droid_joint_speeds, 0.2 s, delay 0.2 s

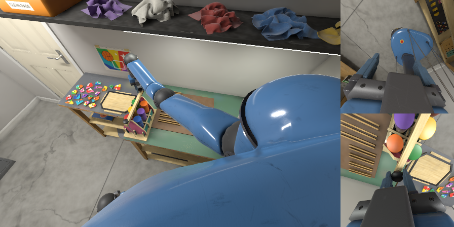R joints -8 56 42 -1 -98 -165, 715 -126 1107, 0 -1 -100, 12 99 -1, 31. L joints 3 -42 122 0 -80 0, 172 220 885, 0 0 -100, 5 -100 0, 94. Torso joints 829. Base. Head -28 58. Camera 91 -32 1741, 47 -25 -85, -47 -88 0

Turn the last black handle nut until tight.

[0.00, 0.07, -0.15, -0.02, 0.04, 2.05, 0.74, 0.00, 0.00, 0.00, 0.00, 0.00, 0.00, 0.00, 0.000, 0.000, 0.000, 0.00, 0.00, 0.00]
